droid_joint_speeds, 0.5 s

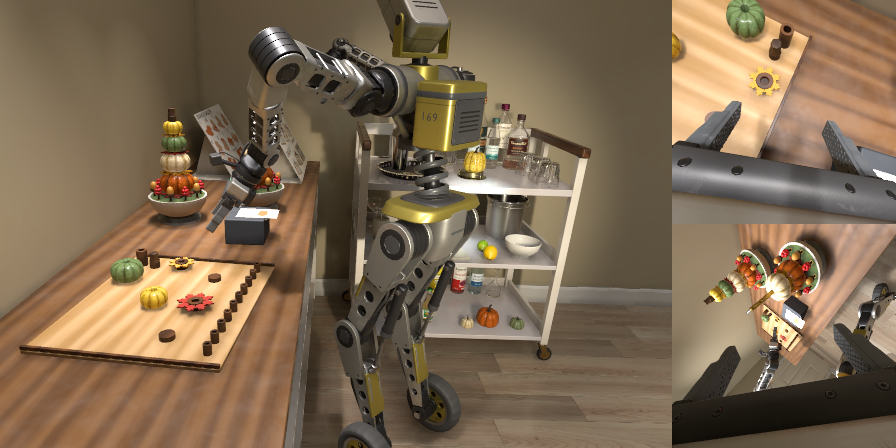R joints 86 25 -56 53 -66 96 -133, 557 -97 395, -12 75 -65, -26 -65 -71, 110. L joints 36 112 -87 134 17 -51 120, 246 505 123, 38 44 -81, 78 -63 2, 96. Torso joints 438. Base. Camera -742 1089 520, 66 -67 -34, -71 -71 4

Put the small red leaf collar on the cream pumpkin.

[0.00, 0.00, 0.00, 0.00, 0.00, 0.00, 0.00, 0.00, 0.06, 0.19, -0.54, -0.36, -0.35, 0.36, 0.56, 0.13, 0.000, 0.000, 0.000, 0.000]
